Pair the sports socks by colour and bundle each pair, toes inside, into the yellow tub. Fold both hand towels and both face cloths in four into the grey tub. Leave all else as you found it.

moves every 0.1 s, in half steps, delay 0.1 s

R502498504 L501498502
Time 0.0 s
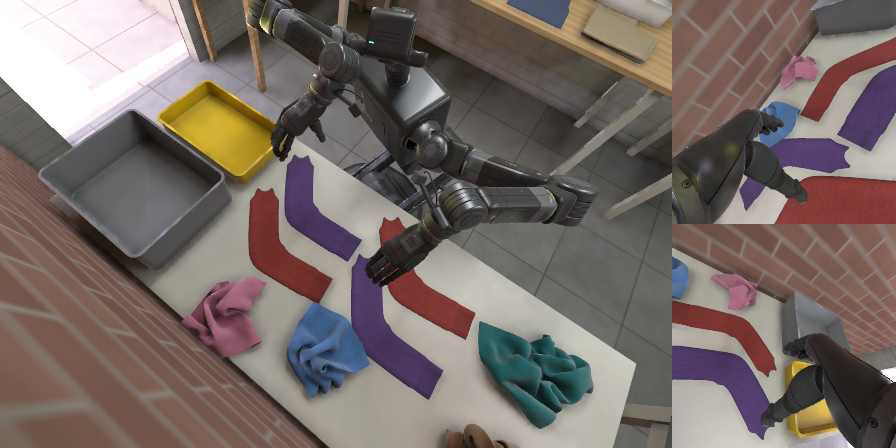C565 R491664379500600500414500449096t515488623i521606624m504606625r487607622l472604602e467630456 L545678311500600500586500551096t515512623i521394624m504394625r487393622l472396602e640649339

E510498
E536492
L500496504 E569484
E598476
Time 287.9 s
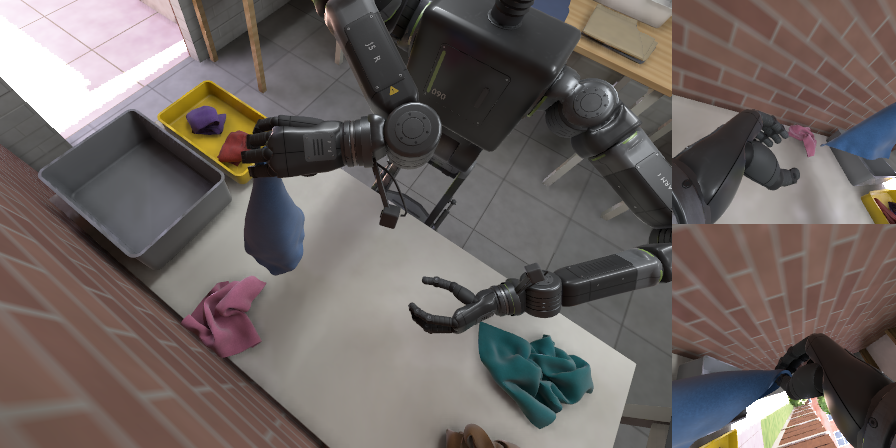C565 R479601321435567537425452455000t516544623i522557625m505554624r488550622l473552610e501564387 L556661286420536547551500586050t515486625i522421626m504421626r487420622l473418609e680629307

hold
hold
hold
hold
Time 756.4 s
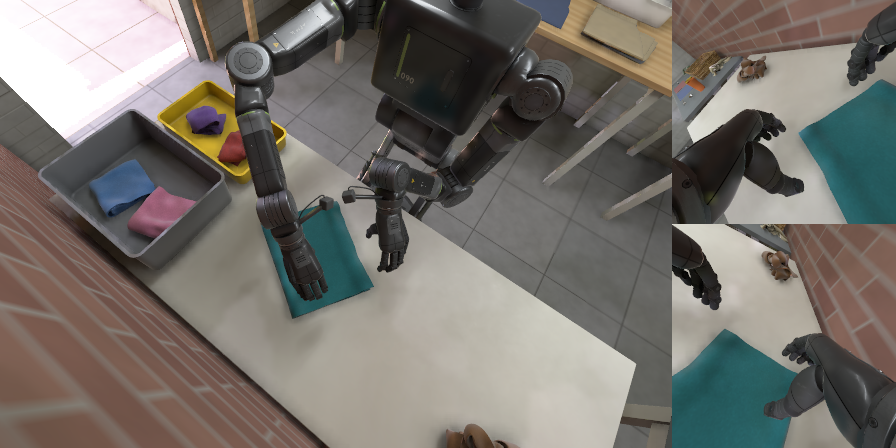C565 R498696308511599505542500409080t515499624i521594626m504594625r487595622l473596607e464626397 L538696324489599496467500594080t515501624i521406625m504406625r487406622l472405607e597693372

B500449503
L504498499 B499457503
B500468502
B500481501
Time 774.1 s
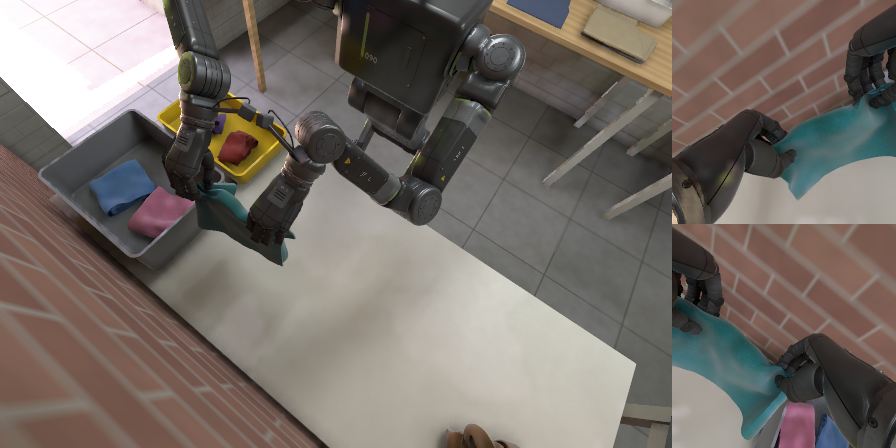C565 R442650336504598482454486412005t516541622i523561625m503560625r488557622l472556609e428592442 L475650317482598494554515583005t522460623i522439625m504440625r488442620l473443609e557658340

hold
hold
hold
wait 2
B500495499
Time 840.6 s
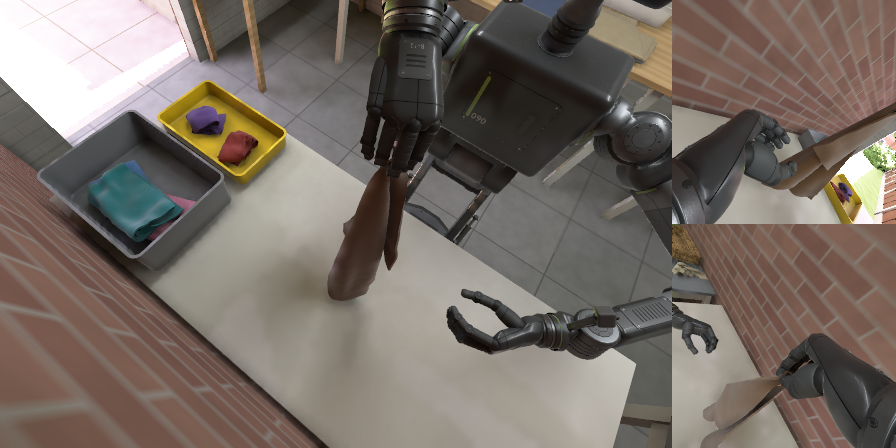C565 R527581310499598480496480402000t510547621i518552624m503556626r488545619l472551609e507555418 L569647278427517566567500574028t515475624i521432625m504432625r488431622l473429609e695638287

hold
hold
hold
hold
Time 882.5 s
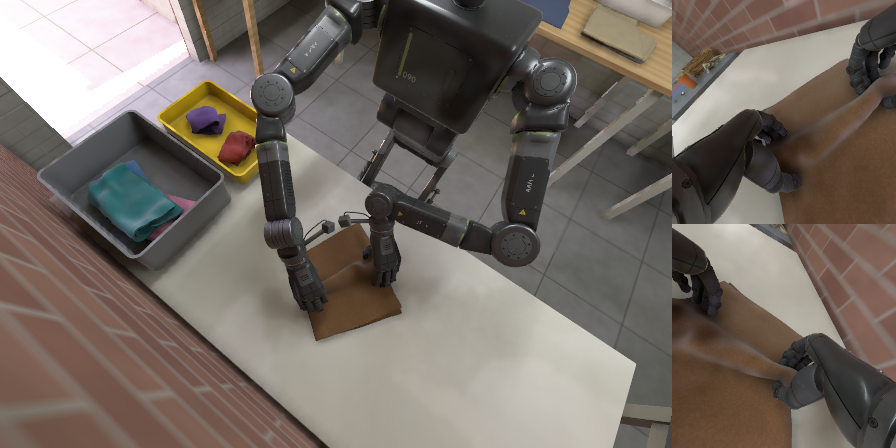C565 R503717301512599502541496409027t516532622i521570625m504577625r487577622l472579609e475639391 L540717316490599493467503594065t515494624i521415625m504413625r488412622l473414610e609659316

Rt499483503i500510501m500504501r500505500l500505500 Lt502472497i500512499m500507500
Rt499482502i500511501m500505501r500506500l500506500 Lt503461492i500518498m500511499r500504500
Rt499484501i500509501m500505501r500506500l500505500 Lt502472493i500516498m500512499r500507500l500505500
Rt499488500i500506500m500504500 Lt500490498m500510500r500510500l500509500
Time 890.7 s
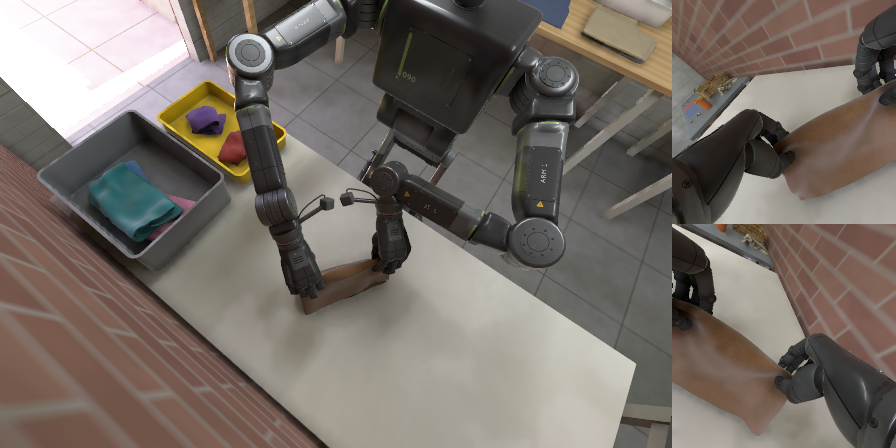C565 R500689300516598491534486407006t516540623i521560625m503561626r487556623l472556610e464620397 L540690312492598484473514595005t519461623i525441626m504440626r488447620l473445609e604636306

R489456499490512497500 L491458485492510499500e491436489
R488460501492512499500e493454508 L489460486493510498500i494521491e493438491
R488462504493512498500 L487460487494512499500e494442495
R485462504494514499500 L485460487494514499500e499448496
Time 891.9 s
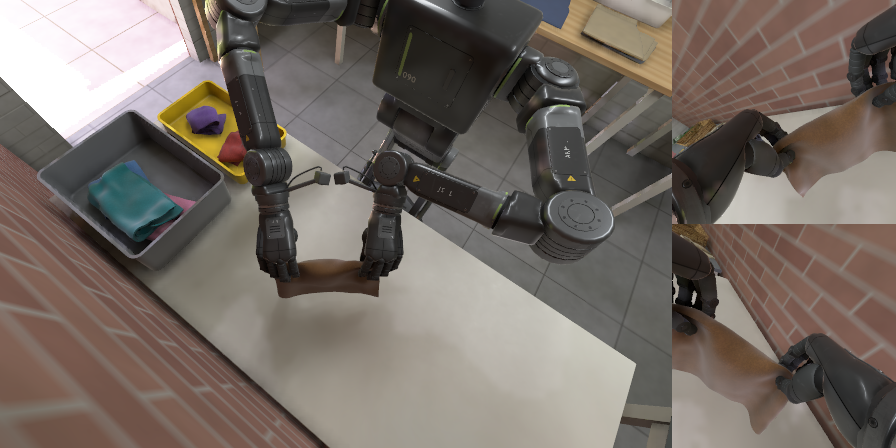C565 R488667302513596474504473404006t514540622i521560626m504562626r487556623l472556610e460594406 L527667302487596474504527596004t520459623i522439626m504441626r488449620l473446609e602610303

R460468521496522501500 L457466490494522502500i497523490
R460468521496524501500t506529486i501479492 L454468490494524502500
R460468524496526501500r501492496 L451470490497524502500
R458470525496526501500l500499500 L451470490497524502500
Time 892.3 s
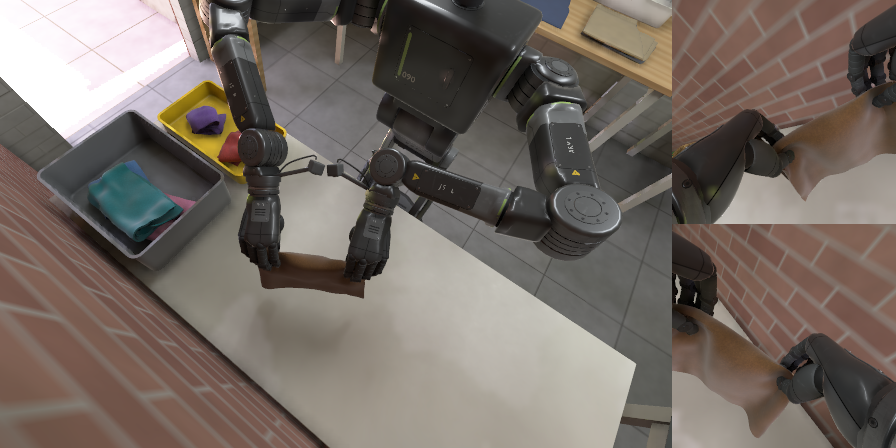C565 R479660305508595469488470405006t512540622i520560626m503562626r487557623l472556610e454598415 L517661299482595473520531593003t518459623i515439626m503442625r488449620l473446609e601607303

R455472527496526501500t505530485m501486494r501493497 L447470491497526502500
R454472528497526502500e491492530 L444472490497528502500
R452472530498526501500 L441472490497528502500
R452474530498528501500 L441472490497528502500
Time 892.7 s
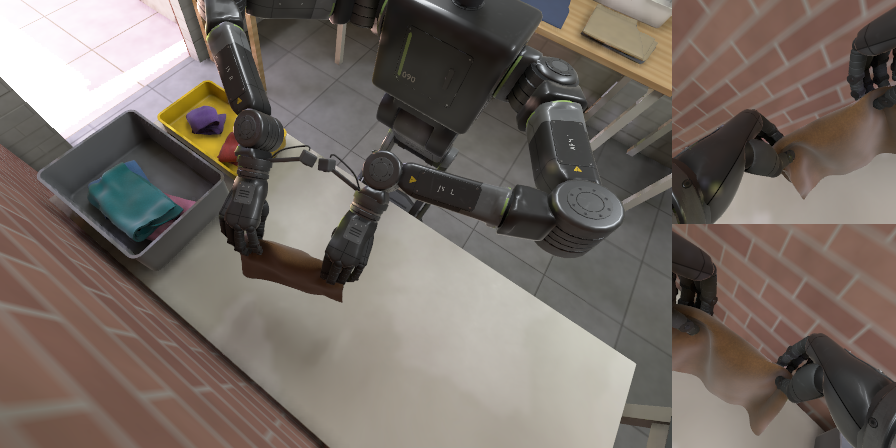C565 R469655310501594465471467410005t514540623i524559626m504562626r488555622l472555610e451599422 L506655297477594475536533587003t519459623i516439626m503443625r488449620l473446609e600605304

R449476529498530501500l500499500 L440474488500530503500
R460480524498524501500 L453480491500524503500
R480488513 L478490497
R498496504500504500500 L497496500498504501500
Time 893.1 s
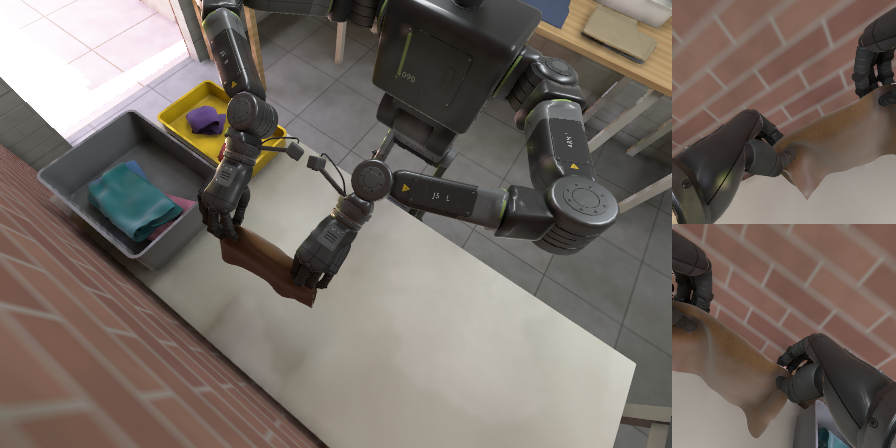C565 R459650316494593464454466418005t513540623i525558626m504562626r488555622l472554610e449598427 L493650294471593479553534578002t521459623i516439626m503444625r488449620l473446609e597604305

hold
hold
hold
hold
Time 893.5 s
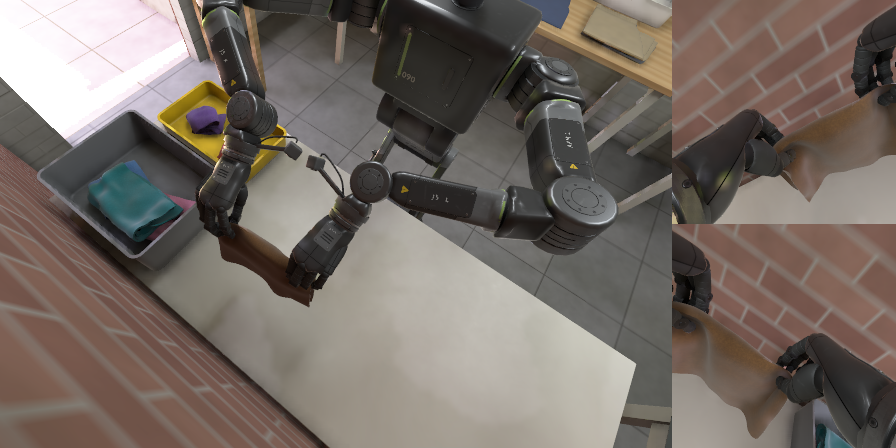C565 R458650316494593465453466419005t513540623i525558626m504562626r488555622l472554610e449598427 L493650294471593479554535577002t521459623i516439626m503444625r488449620l473446609e597604305

hold
R501496502 B500498500
B500493499
B501486499
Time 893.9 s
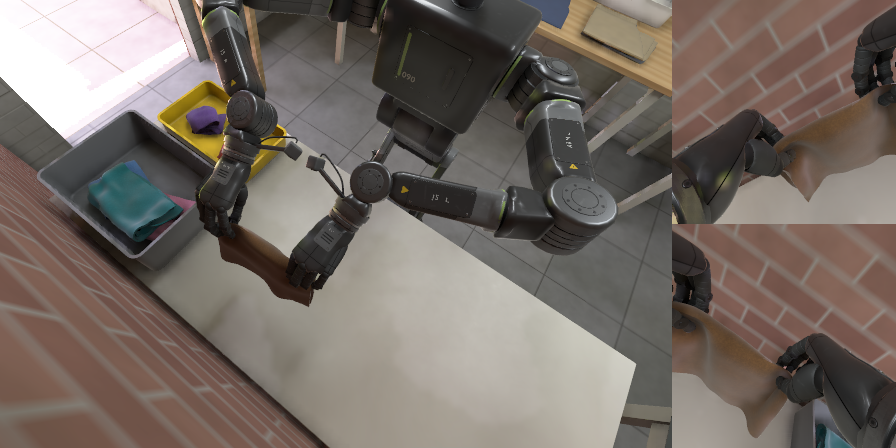C565 R458650316494593465453466419005t513540623i525558626m504562626r488555622l472554610e449598427 L492650294471593479554535577002t521459623i516439626m503444625r488449620l473446609e597604305

B501477498
B502469497
B502461496
B502455496
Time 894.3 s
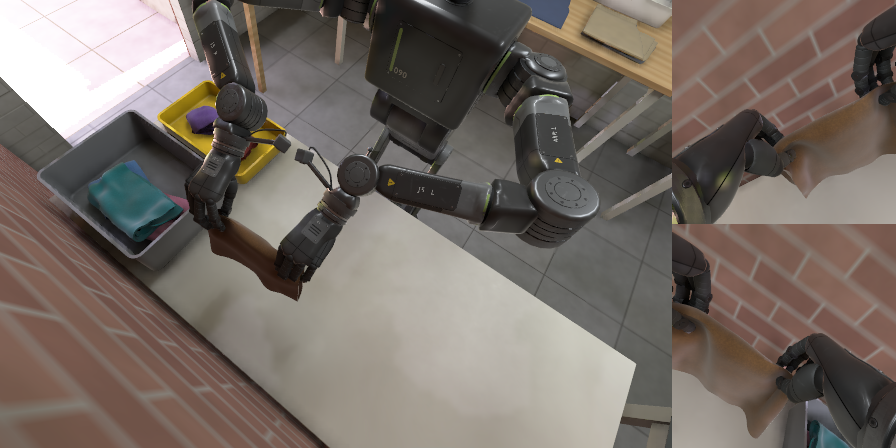C565 R451650321493593465452466419005t513540623i525558626m504562626r488555622l472554610e442598433 L485650299470593479554535577002t521459623i516439626m503444625r488449620l473446609e589604309

B502449496
B503445496
B503441495
B503436494
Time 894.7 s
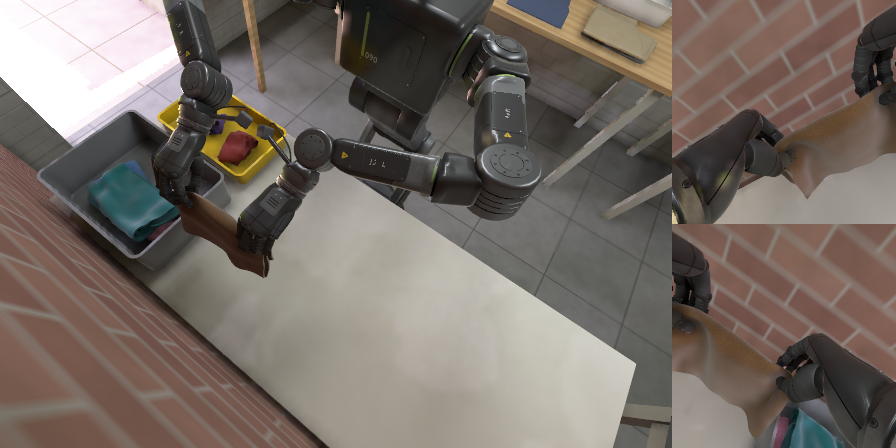C565 R432650334493593465451466420005t513540623i525558626m504562626r488555622l472554610e425598446 L466650312470593479555535576002t521459623i516439626m503444625r488449620l473446609e571604321

B503434494
B503435494
B503435494
B503436495
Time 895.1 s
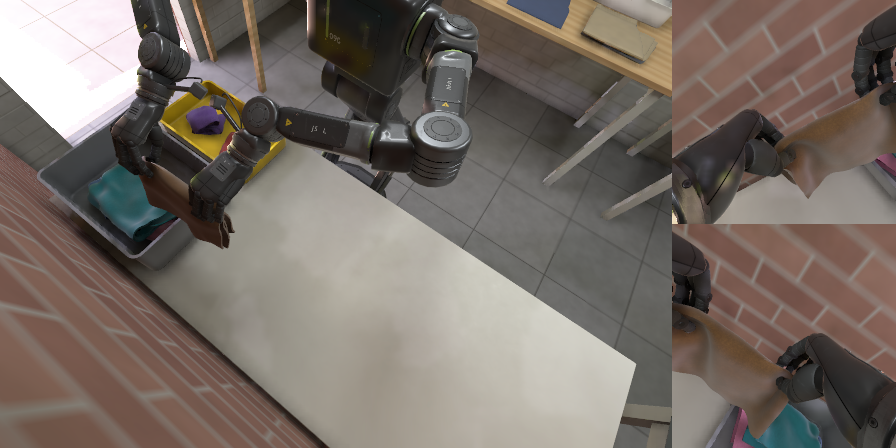C565 R408650352493593465450466420005t513540623i525558626m504562626r488555622l472554610e403598464 L441650329470593480556535575002t521459623i516439626m503444625r488449620l473446609e547604336

B503438495
B503442495
B502447495
B502452496
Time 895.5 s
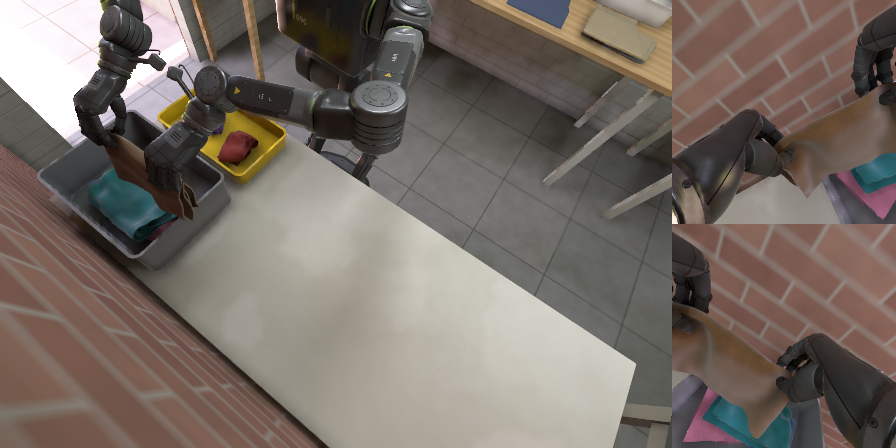C565 R385650369492593465449466421005t513540623i525558626m504562626r488555622l472554610e382598481 L418650346470593480558535574002t521459623i516439626m503444625r488449620l473446609e524604351

B502458496
B502465497
B501473498
B501481499
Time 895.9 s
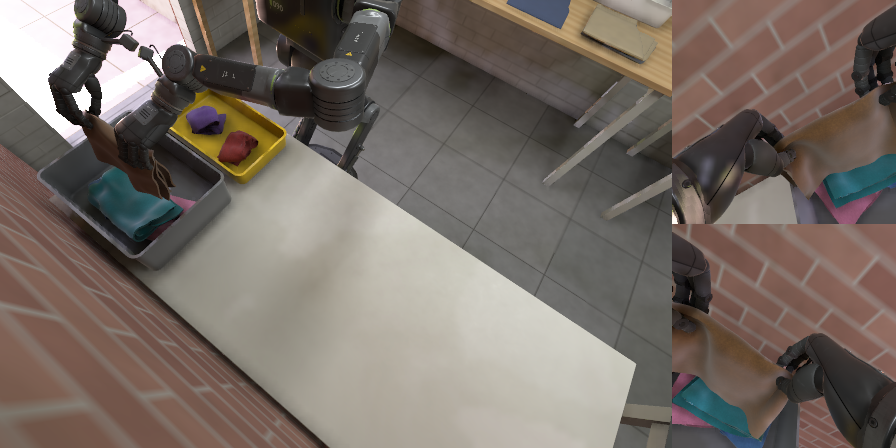C565 R369650382492593465448466422005t513540623i525558626m504562626r488555622l472554610e368598493 L402650357469593480558535573002t521459623i516439626m503444625r488449620l473446609e508604361

B501490499
hold
hold
hold
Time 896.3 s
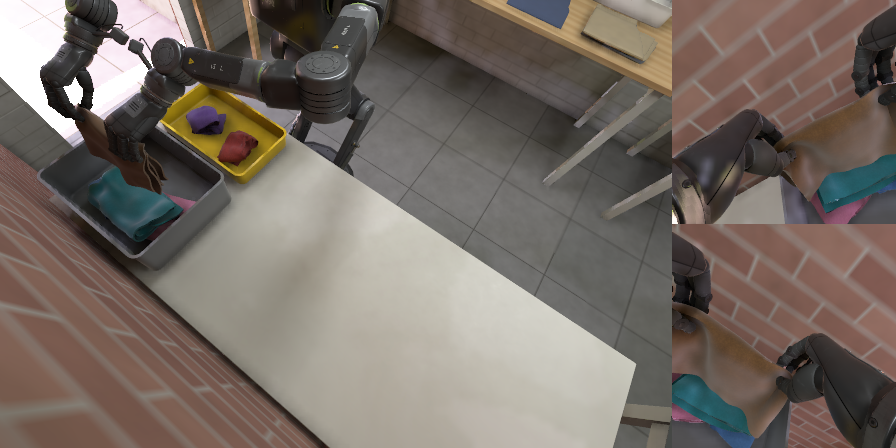C565 R365650385492593465448466422005t513540623i525558626m504562626r488555622l472554610e363598496 L398650361469593480559535573002t521459623i516439626m503444624r488449620l473446609e504604364

hold
hold
hold
hold
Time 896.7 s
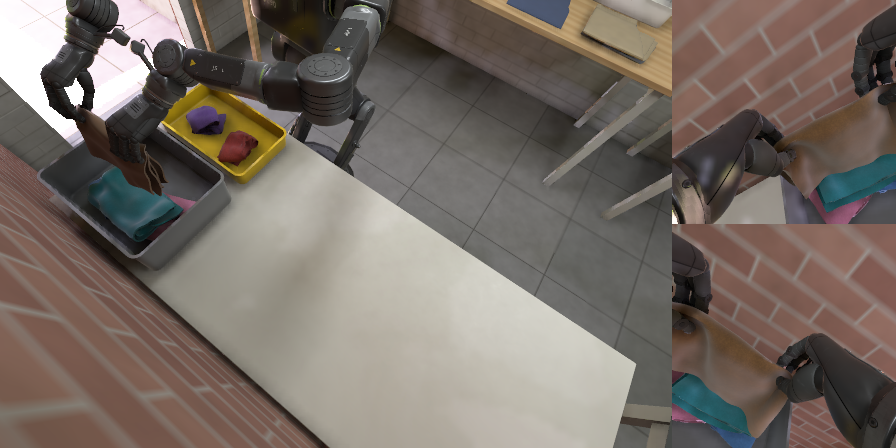C565 R366650385491593465448466422005t513540623i525558626m504562626r488555622l472554610e364598496 L398650360469593481559535573002t521459623i516439626m503444624r488449620l473446609e504604364

hold
hold
hold
hold
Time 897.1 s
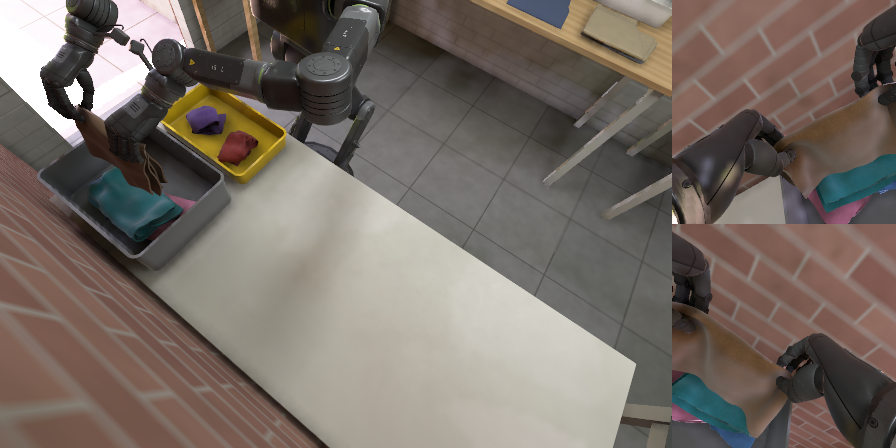C565 R365650385491593465448466422005t513540623i525558626m504562626r488555622l472554610e363598496 L398650360469593481559535573002t521459623i516439626m503444624r488449620l473446609e504604364

hold
hold
hold
hold
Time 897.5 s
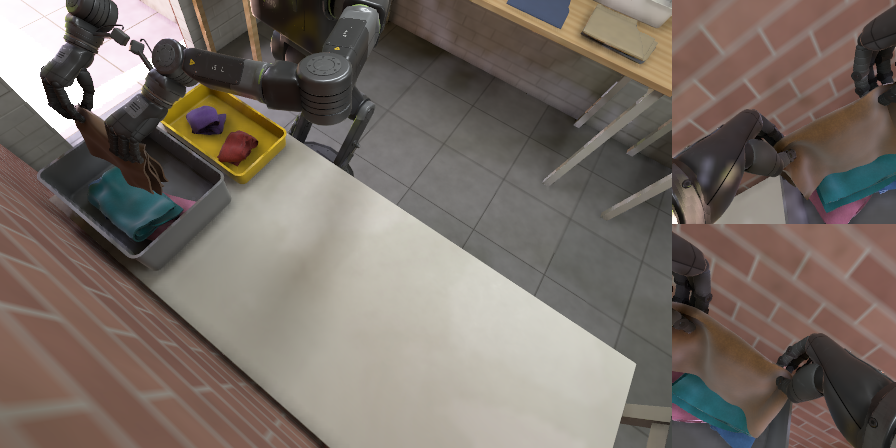C565 R365650385491593465448466422005t513540623i525558626m504562626r488555622l472554610e363598496 L398650360469593481559535573002t521459623i516439626m503444624r488449620l473446609e504604364

hold
hold
hold
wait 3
R481508482493500507500 L481508482494500505500
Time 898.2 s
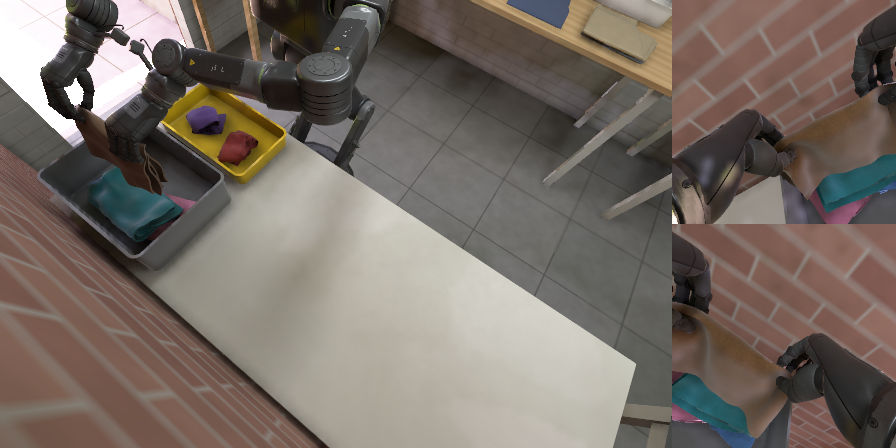C565 R365650385491593465448466422005t513540623i525558626m504562626r488555622l472554610e363598496 L398650360469593481559535573002t521459623i516439626m503444624r488449620l473446609e504604364

R461520462485500510500 L461520462487500512500
R453530453484502512500t506531485 L453530453485500513500
R455528455484502512500 L455528455485500513500e473536508
R461526459484502512500i495480491e503546473 L460526458485500513500e474530510
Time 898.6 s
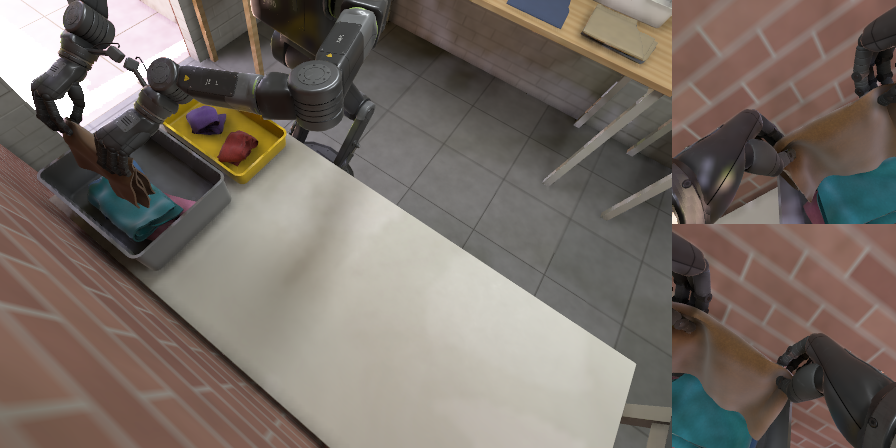C565 R358654377486589457450456425005t513541623i525559626m504562627r488555623l472554610e363604493 L391654352463589473556544570002t521458623i516439626m503444625r488449620l473446609e500609365

R465524467484500512500 L467526465487500512500
R472522471485500510500 L473524470488500511500
R475528474488502508500m501485494 L479528473490500509500
R480528478491502508500 L483526475490500509500
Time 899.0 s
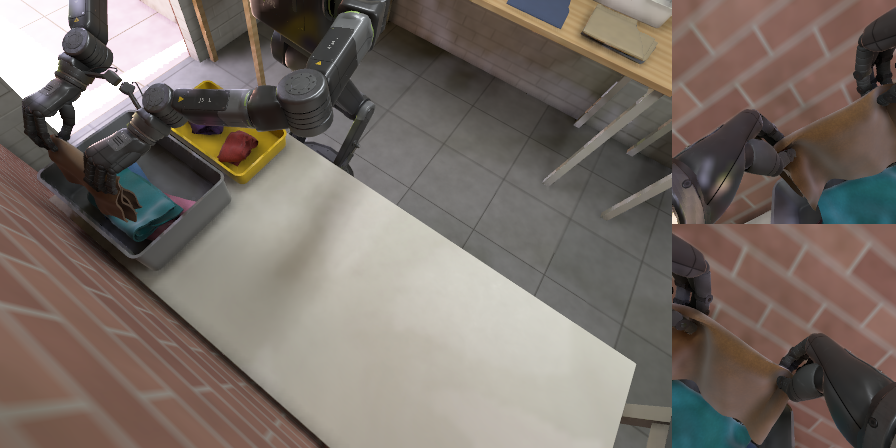C565 R351660369480583449453446430005t512541623i520559626m503562627r487555623l472554610e364613488 L383660345457584466553554566002t521458623i516438626m503444625r488449620l473446609e495615367

R483528481491500508500 L486526478491500508500
R485526484490500506500i500478491 L488528481493498507500
R487528485491502505500 L490528482493498507500
R489528488493502507500 L491526484493500507500e488526511
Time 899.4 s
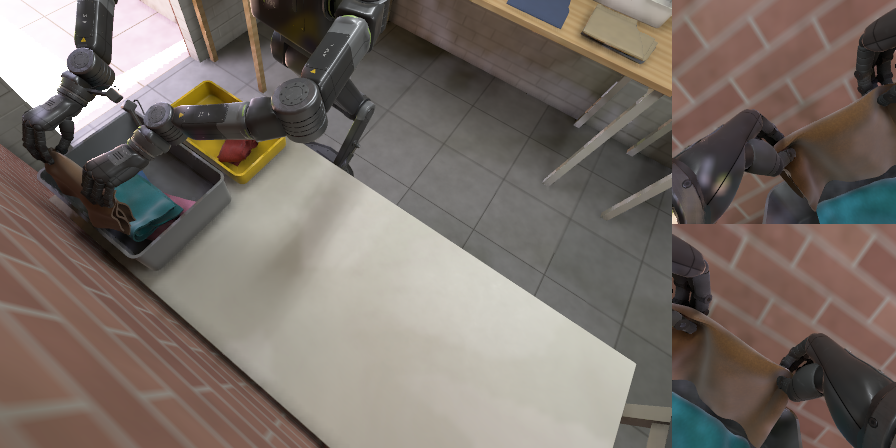C565 R347666364476579444456440434004t512541623i518559626m503561627r487555623l472554610e366623485 L380666340454579461550560562001t521457623i516438626m503443625r488449620l473446609e492622369

R491526490494500505500t507531484l501499500 L494526487494500505500e488522511
R493522493496500504500 L496524493496500504500e488520511
R497520497 L499522496
R500518503 L501516499
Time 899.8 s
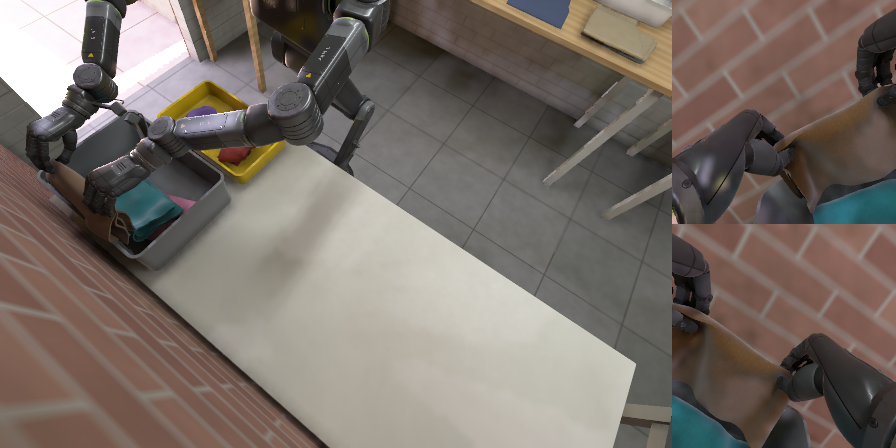C565 R345671361474577441457436436004t512541623i517559626m503561627r487555623l473553610e368630482 L378672337451577458549564560001t521457622i516438626m503443625r488449620l473446609e490627370

R504518504 L505516503
R505512509 L509514508
R509510513e498504507 L512512511
R513510518501502499500 L516510515501498499500
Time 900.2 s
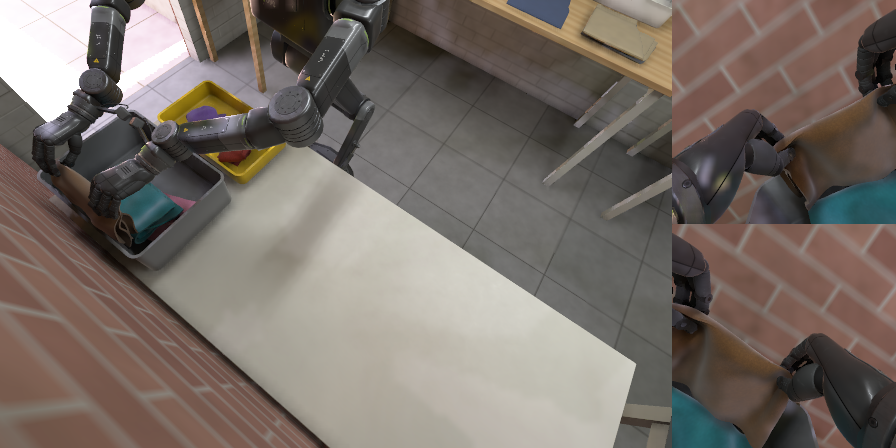C565 R346675362474576441457436436004t512541623i517559626m503561627r487555623l473553610e369633483 L378675338451576458549564560001t521457622i516438626m503443625r488449620l473446609e490629371

R517510522503502497500 L520510520503498497500
R520510525504500496500 L521508524506500498500
R520508525504500496500 L521508524506500498500
R513502518 L516502515
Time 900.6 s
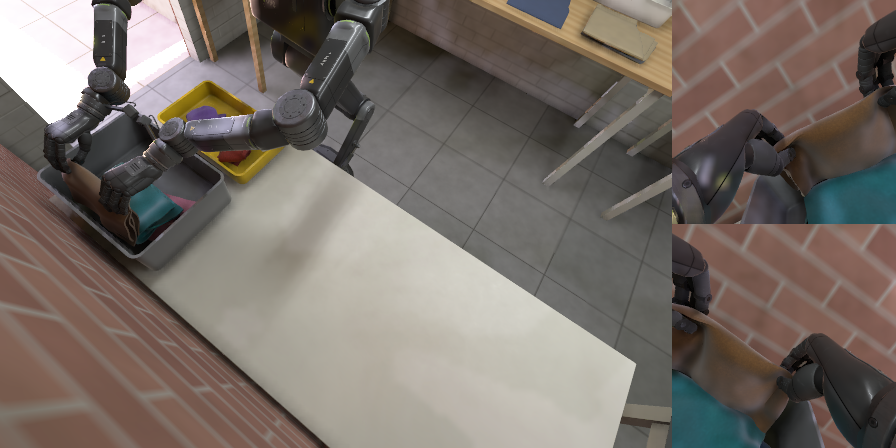C565 R349678367476578443456439435004t512541623i517559626m503561627r487555623l473553610e368633486 L382678343452578460549561562001t521457623i516438626m503443625r488449620l473446609e492631370

hold
R503498503
L503498500
hold
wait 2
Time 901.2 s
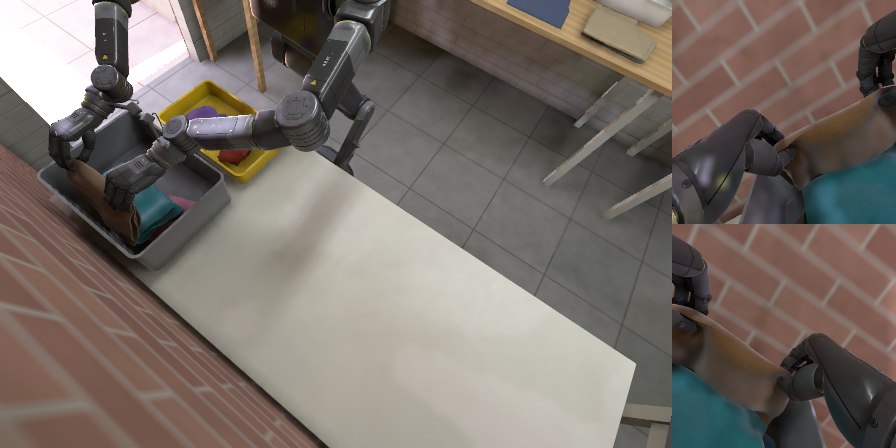C565 R350678368476579443455439434004t512541623i517559626m503561627r488555623l473553610e367633487 L383678344453579461550560562001t521457623i516438626m503443625r488449620l473446609e493631370

hold
R510502515504500499500 L512502513503500497500e500492497
R521510527506500498500 L523510525504500496500e506492495
R525514534507500496500 L526512533506500495500
R525516534507500496500 L528516531507500493500
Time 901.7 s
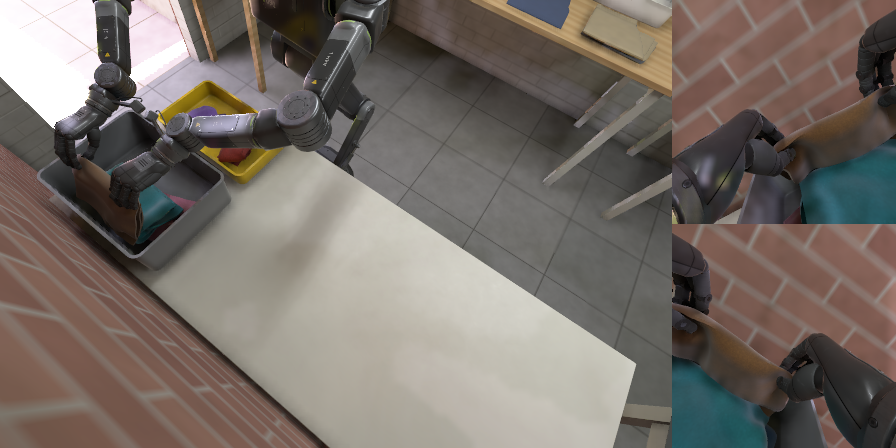C565 R353680372477581446454442433004t512541623i517559626m503561627r488555622l473553610e366632489 L385680348454581463551558563001t521457623i516438626m503443625r488449620l473446609e494630369

R521516530509500495500 L524518527507500493500
R521520527507500493500e495490510 L521520524507500493500
R518522524509500492500e497492505 L520522522507500493500
R517524522510500494500e498496504 L519522521509498492500
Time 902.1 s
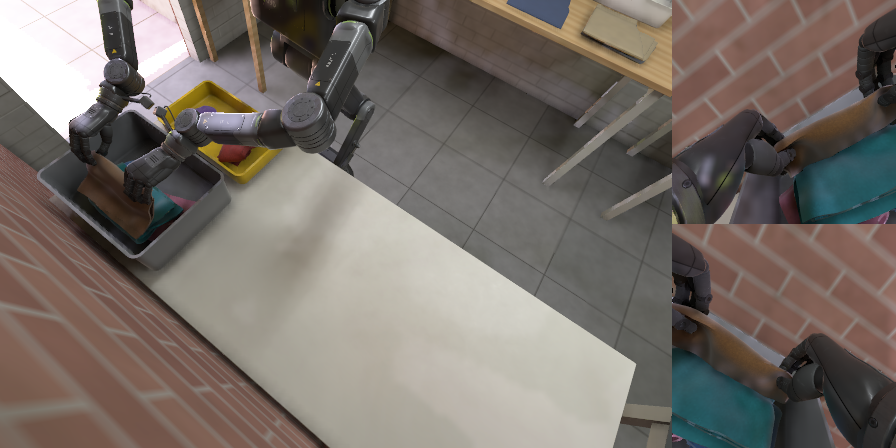C565 R357684378481584450452447430004t512540623i517559626m503560627r488555622l473553610e365631493 L390684353458585467554552566002t521457623i516438626m503443625r488449620l473446609e496631368

R516524521510502494500e499496501 L517526519510498491500
R516526521512500492500 L516526518510500491500l500501500
R513526515512500492500 L516526515509500492500
R512524513510500494500 L513524512509500495500
